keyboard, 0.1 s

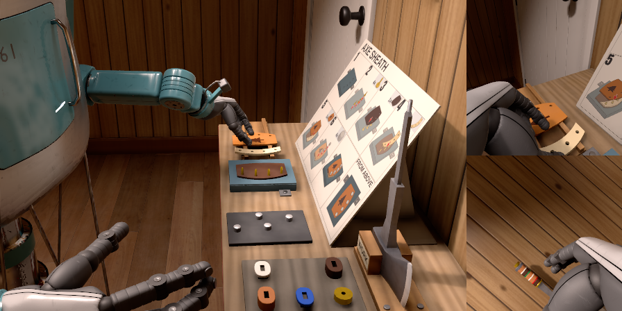R -75 299 386, 65 -9 75, 75 -5 -66, 96, tips 15 -12 123, 21 106 124, 4 106 125. L 32 487 1064, 62 78 -8, -14 0 -99, 21, tips 15 -21 124, 15 -72 125, 6 -43 74. Base. Camera 552, 0 45 89, 100 1 0

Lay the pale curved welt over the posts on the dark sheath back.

L> a1 w1 q2
